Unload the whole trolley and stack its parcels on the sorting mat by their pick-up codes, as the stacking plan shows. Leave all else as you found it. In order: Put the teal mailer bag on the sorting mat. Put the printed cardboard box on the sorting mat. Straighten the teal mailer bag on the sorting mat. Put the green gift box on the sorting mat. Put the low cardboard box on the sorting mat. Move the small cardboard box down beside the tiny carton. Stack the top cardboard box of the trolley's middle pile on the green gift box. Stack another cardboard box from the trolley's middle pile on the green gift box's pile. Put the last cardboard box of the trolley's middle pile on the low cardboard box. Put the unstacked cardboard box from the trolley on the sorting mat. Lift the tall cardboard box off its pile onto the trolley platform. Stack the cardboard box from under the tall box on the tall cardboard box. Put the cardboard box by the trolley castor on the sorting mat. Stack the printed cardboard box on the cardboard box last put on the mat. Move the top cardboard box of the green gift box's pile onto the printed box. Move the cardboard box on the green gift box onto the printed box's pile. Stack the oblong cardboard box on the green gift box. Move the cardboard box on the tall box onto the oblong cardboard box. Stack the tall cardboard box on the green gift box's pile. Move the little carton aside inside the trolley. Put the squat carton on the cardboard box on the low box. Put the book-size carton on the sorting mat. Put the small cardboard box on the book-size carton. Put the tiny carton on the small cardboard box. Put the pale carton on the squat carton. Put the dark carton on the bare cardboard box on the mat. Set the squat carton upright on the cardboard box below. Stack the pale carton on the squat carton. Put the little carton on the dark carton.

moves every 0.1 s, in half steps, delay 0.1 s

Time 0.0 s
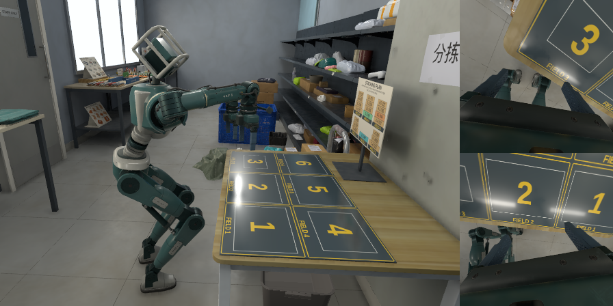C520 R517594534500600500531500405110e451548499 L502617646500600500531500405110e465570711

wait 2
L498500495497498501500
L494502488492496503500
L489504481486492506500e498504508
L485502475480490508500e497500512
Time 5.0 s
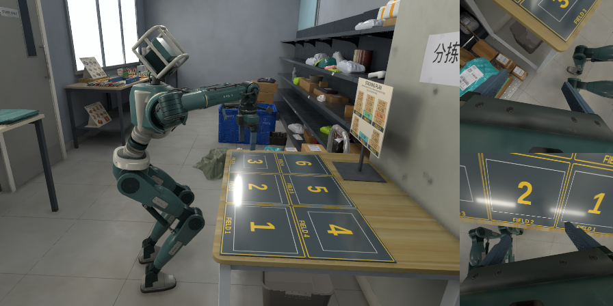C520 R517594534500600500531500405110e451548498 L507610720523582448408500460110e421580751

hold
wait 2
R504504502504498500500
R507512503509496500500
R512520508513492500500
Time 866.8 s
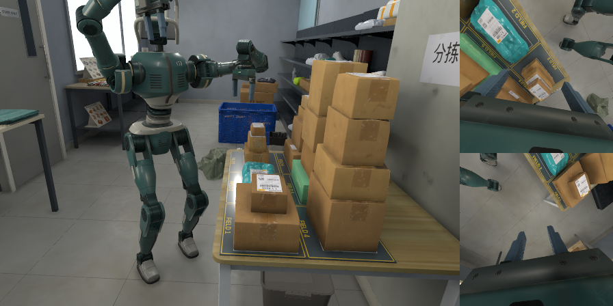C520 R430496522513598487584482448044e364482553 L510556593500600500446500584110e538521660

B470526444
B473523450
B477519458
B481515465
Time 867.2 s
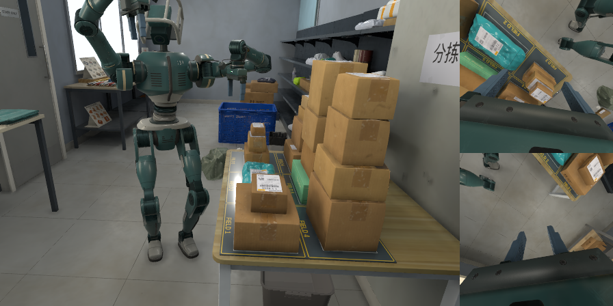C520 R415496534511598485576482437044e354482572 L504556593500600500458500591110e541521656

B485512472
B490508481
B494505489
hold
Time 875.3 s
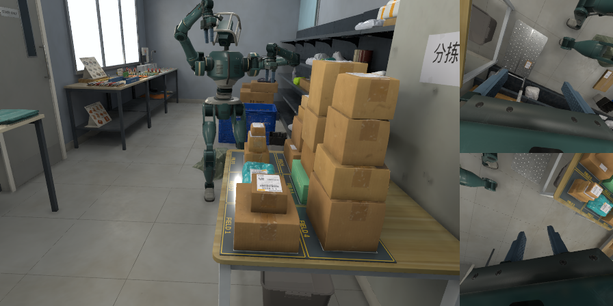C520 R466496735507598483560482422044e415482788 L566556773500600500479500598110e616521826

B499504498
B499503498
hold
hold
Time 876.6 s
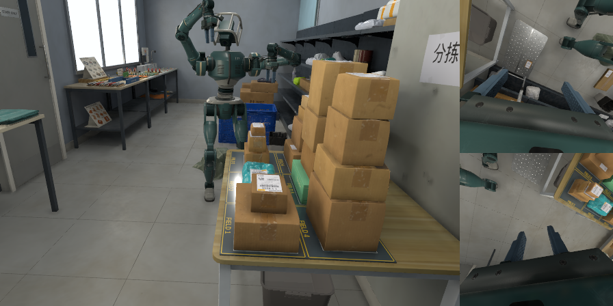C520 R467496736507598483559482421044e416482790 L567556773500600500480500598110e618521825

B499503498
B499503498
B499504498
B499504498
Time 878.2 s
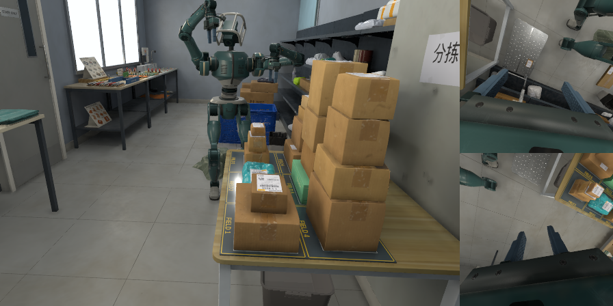C520 R470496740507598483556482419044e421482796 L571556774500600500484500599110e624521824

B499505496
B499506497
B498505497
B498505497
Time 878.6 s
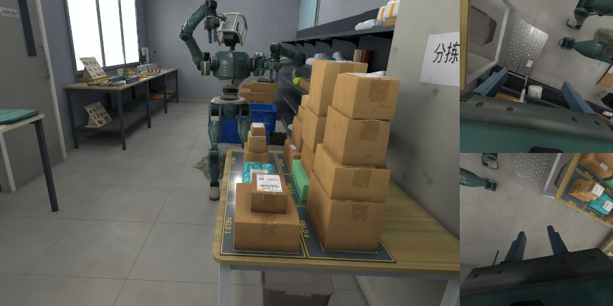C520 R471496741507598483556482419044e423482797 L573556774500600500485500599110e625521824

B499505497
B499505497
B499504497
B499504498
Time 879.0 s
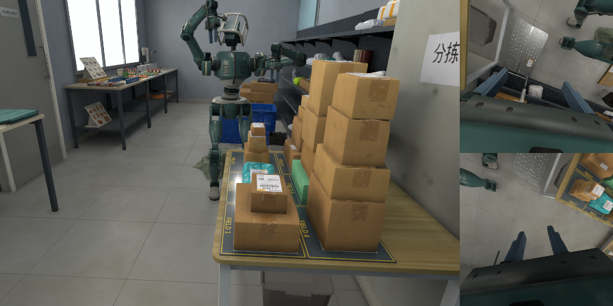C520 R472496742506598483555482418044e424482799 L574556774500600500486500599110e627521823

B499504498
B499504497
B499503497
B499503498
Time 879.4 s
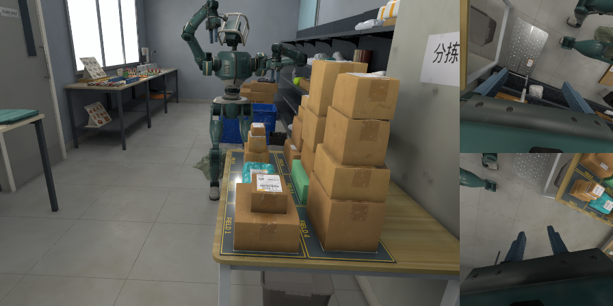C520 R472496743506598482554482418044e425482800 L575556774500600500486500599110e628521823

B499503499
B500503499
B500502498
B500502498
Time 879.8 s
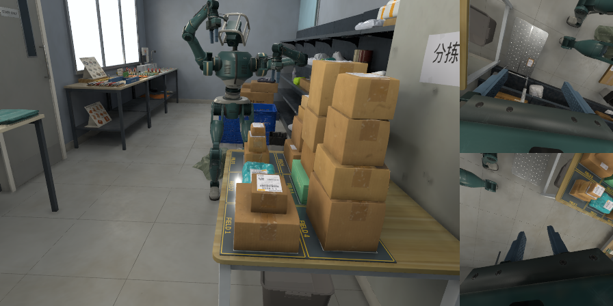C520 R473496744506598482554482418044e426482801 L576556774500600500487500599110e629521823

hold
B499501500
hold
B500501499
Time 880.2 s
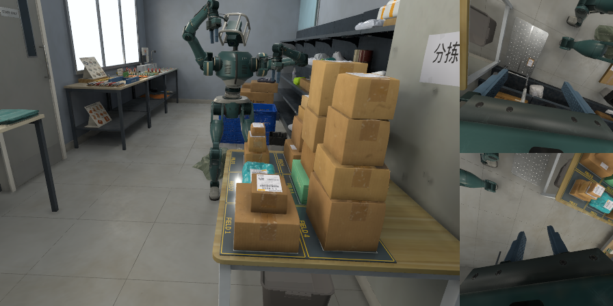C520 R473496744506598482554482417044e426482801 L576556774500600500487500599110e630521823

hold
B499504498
B497509495
B496516490
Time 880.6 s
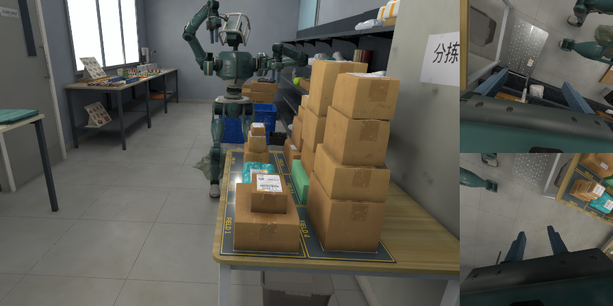C520 R473496744506598483553482417044e428482803 L576556774500600500488500599110e631521822

B495522486
B494527483
B493531481
B492533480
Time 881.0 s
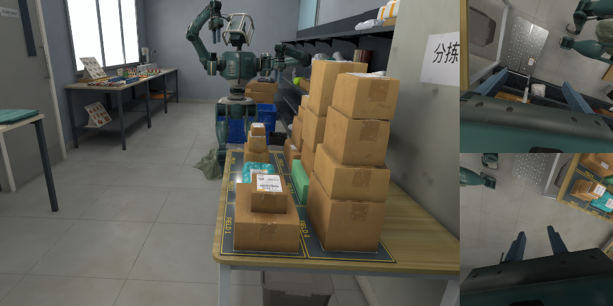C520 R478496749505598482549482415044e435482810 L582556774500600500492500600110e640521820

B492534479
B492534478
B493533479
B493530482
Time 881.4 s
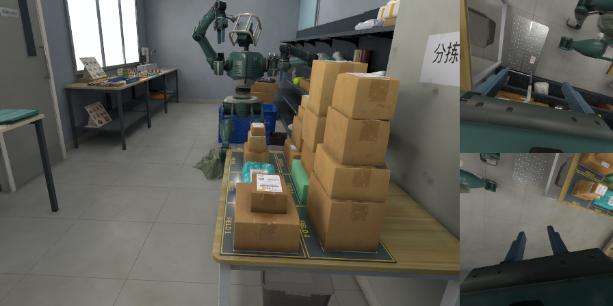C520 R485496756504598482544482412044e446482819 L590556774500600500499500600110e651521816

B494525484
B495520487
B497515490
B498509494
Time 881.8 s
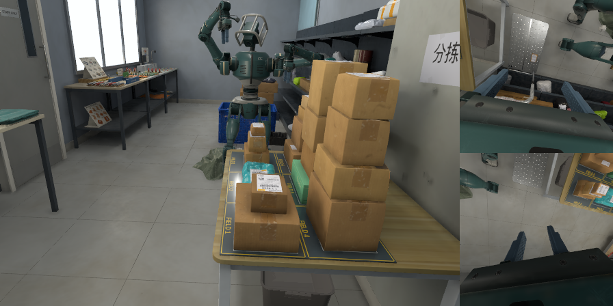C520 R490496761503598482540482410044e453482825 L596556774500600500503500600110e657521813

hold
hold
hold
hold
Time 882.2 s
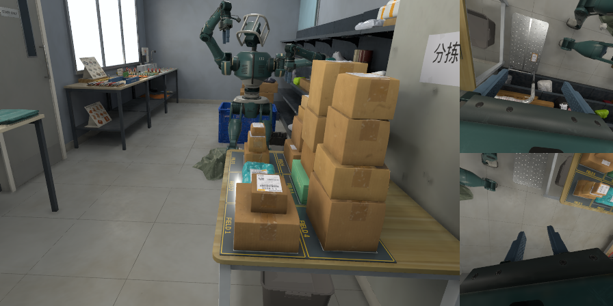C520 R490496761503598482539482410044e454482825 L596556774500600500504500600110e658521813

hold
hold
R500506500 L500504500
R500512500e500512500 L500512500e500512500
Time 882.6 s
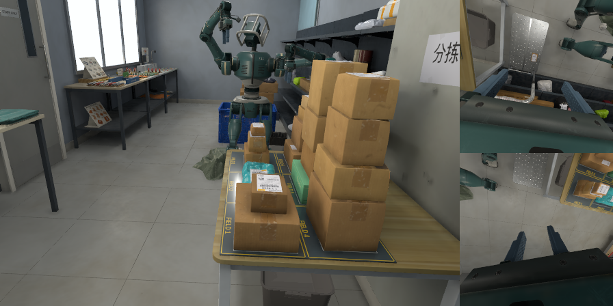C520 R490496761503598482539482410044e454482825 L597556774500600500504500600110e658521813

R500518500e502522501 L500520500e500522500
R500524500e502528501 L500526500e500528500
R500532500e502532501 L500530500e500532500
R500538500e500538500 L500538500e500538500
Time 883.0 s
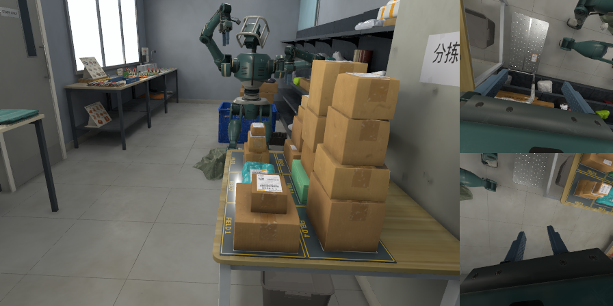C520 R490501761503598482539482410044e454487825 L597561774500600500504500600110e658527813

R500544500e498542499 L500544500e500542500
R500550500e494544499 L500548500e502544501
R500550500e494544499 L500550500e502544501
R498542499e498540499 L500544500e500540500
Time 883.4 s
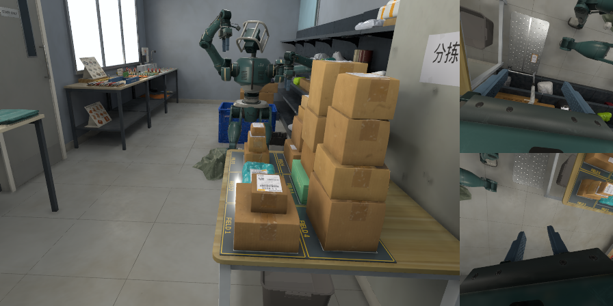C520 R490511761503598482539482410044e453497825 L597571774500600500504500600110e658536813

R500540500e500540500 L500540500e500540500
R500540500e500542500 L500540500e500542500
R500540500e500540500 L500540500e500542500
R500538500e502538501 L500538500e500538500
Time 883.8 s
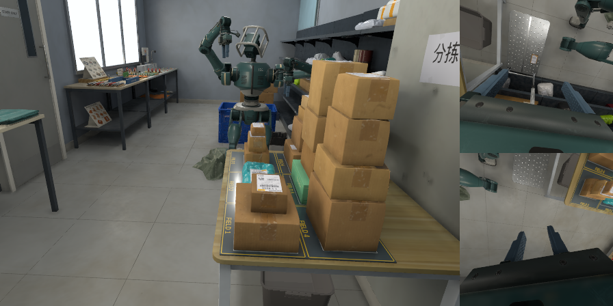C520 R490520761503598482539482410044e453506825 L597580774500600500504500600110e658545813

R502540501e502540501 L500540500e500540500
R500542500e500542500 L500542500e500542500
R500540500e500540500 L500540500e500540500
R500538500e500540500 L500538500e500540500
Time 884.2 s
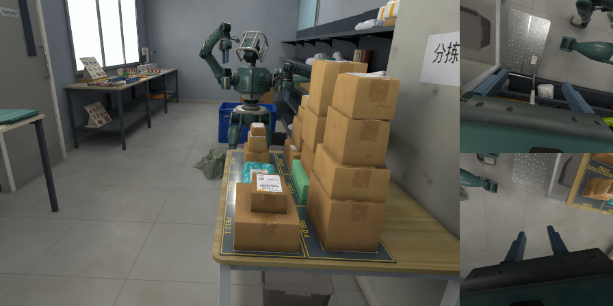C520 R490528761503598482539482410044e453513825 L597588774500600500504500600110e658552813

R500538500e503540499 L500538500e500538500
R500542500e500542500 L500542500e500540500
R500542500e500542500 L500542500e500542500
R500542500e500542500 L500542500e500542500
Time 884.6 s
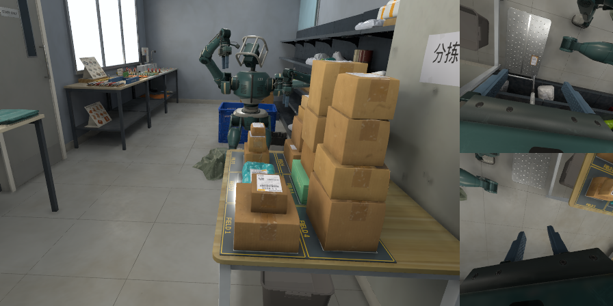C520 R490538761503598482539482410044e453524825 L597598774500600500504500600110e658563813

R500542500e500542500 L500542500e500542500
R500540500e500540500 L500540500e500542500
R500538500e500538500 L500538500e500540500
R500538500e500538500 L500538500e500538500
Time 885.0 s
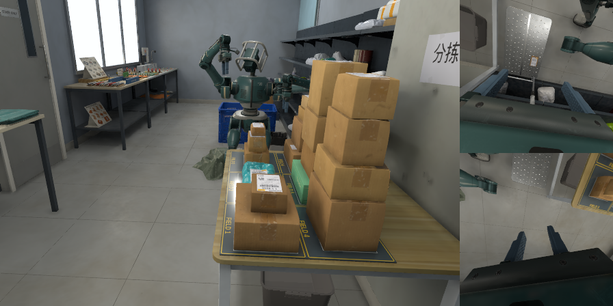C520 R490547761503598482539482410044e453533825 L597607774500600500504500600110e658572813

R500538500e500538500 L500538500e500538500
R500538500e500538500 L500538500e500538500
R500538500e500538500 L500538500e500538500
R500540500e500540500 L500540500e500540500
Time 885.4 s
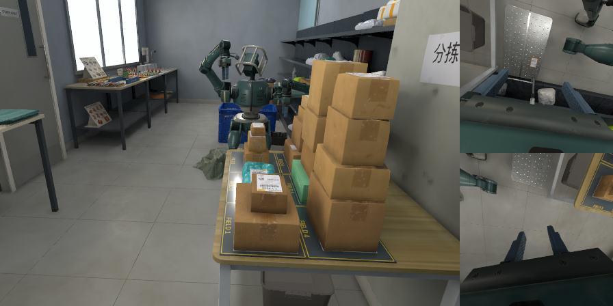C520 R490554761503598482539482410044e453539825 L597614774500600500504500600110e658578813

R500540500e502540501 L500540500e500540500
R500540500e502542501 L500540500e500540500
R500542500e500542500 L500542500e500542500
R500542500e498542499 L500542500e500542500
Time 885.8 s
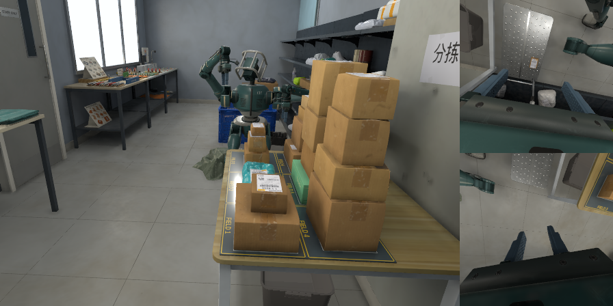C520 R490563761503598482539482410044e453548825 L597623774500600500504500600110e658587813

R500540500e498540499 L500540500e500540500
R500538500e500538500 L500538500e500538500
R500540500e500540500 L500540500e500540500
R500538500e502540501 L500538500e500540500
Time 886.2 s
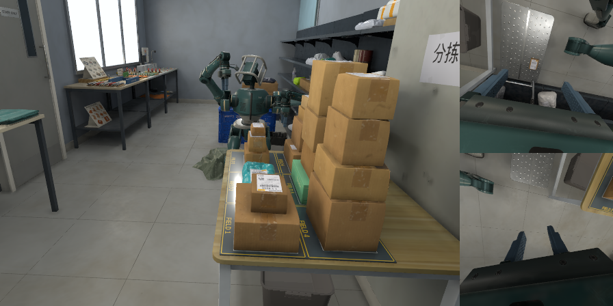C520 R490573761503598482539482410044e453559825 L597633774500600500504500600110e658598813

R500540500e502542501 L500540500e500542500
R500542500e500542500 L500542500e500542500
R500542500e498542499 L500544500e500542500
R500538500e500540500 L500540500e500540500
